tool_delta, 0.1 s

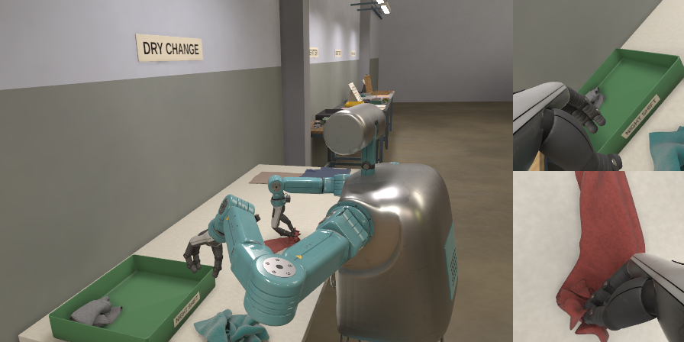R 116 699 1548, 68 73 6, -72 69 -7, 0, tips 14 40 125, 21 50 126, 4 49 125. L -158 518 942, -7 100 5, 85 8 -52, 43, tips 15 -18 124, 21 -75 125, 4 -76 126. Base. Camera 1539, -1 26 96, 100 5 0

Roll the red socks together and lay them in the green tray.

R499512492510499501500t505532485i498479490m501492496 L500500500500500500501t500500500m500501499
